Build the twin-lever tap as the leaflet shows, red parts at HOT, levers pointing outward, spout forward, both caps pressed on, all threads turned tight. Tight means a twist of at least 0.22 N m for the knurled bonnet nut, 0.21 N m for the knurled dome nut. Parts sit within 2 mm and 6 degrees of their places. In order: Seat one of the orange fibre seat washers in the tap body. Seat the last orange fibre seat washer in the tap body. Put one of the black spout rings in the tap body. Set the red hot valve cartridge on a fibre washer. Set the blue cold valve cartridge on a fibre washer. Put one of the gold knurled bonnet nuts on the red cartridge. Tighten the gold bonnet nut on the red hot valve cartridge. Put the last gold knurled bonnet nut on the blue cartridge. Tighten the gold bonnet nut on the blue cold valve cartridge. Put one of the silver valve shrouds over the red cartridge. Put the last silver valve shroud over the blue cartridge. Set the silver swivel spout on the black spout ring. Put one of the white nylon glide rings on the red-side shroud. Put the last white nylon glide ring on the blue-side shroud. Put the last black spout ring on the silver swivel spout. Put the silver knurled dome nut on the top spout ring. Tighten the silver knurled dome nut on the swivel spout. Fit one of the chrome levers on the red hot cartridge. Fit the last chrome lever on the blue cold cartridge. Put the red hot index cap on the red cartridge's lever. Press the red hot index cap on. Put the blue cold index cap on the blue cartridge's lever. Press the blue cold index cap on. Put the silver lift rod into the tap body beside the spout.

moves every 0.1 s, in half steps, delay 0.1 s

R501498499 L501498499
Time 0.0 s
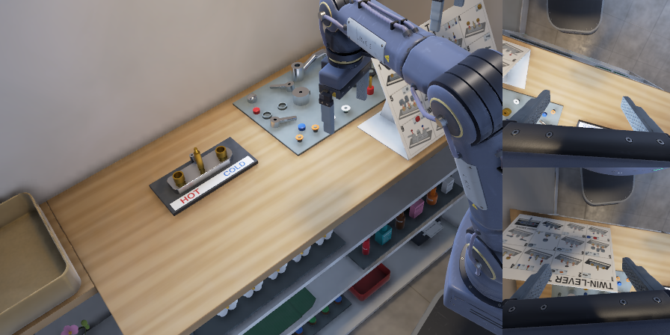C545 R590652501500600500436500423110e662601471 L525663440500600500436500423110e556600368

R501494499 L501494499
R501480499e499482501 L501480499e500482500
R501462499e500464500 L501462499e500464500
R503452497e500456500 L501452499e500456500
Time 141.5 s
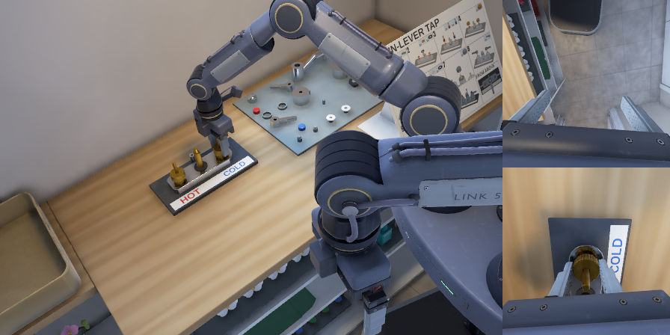C545 R446730495500600500551500414039e506623477 L512649332500600500536500407110e590587324

R503498500500608500500
R503498500500606500500
R501498499500608500500
R501498499500606500500
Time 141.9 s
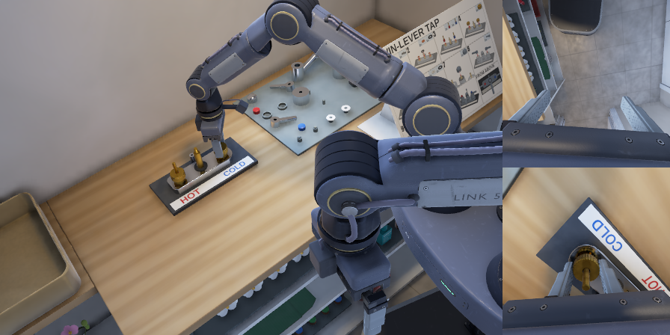C545 R446730495500600500475500403039e503623471 L512650332500600500536500407110e590587324

R503496500500606500500
R503496500500606500500
R503496500500606500500
R503496500500606500500
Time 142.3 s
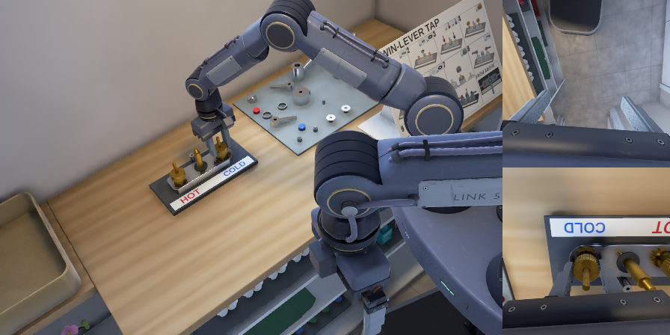C545 R446730494500600500414500450039e501623466 L512650332500600500536500407110e590587324

R503498500500608500500
R503498500500610500500
R503498500500604500500
R503498497500566500500
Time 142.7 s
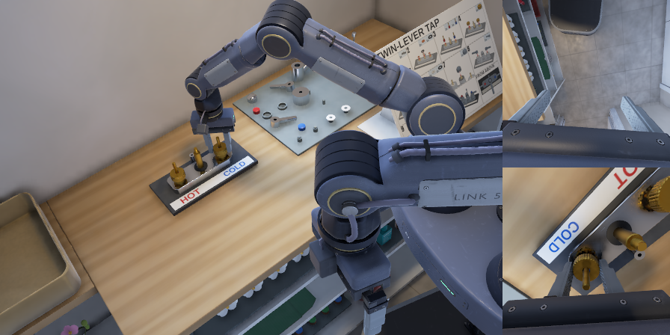C545 R446730495500600500403500526039e498624460 L512649332500600500536500407110e590587324

hold
R503498500500506500500
hold
R503498500500504500500
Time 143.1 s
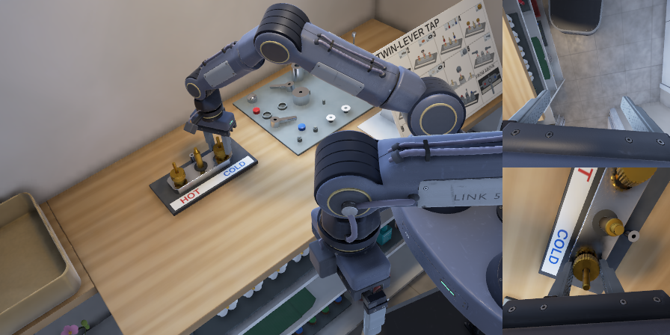C545 R446730494500600500410500543040e498624459 L512650332500600500536500407110e590587324

R503498500500518500500
R503498500500530500500
R501498499500522500500
hold
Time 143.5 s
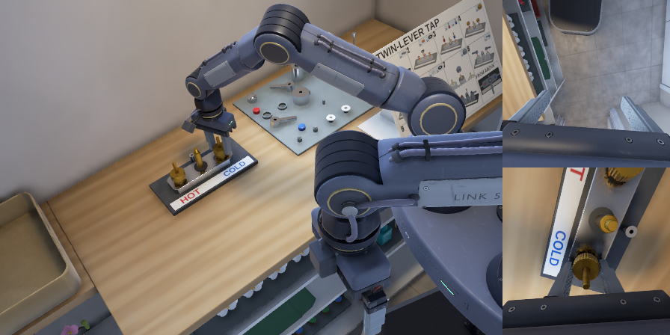C545 R446730495500600500416500554040e498625458 L512649332500600500536500407110e590587324

hold
R501498499500502500510
R501498499500502500508
hold
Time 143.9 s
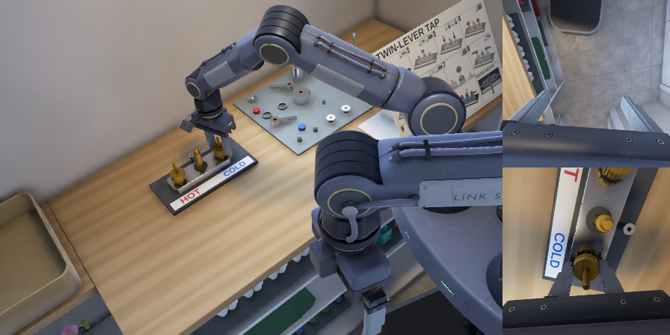C545 R446730495500600500417500556040e498625458 L512649332500600500536500407110e590587324

hold
R504496498
R504482498
R503462500
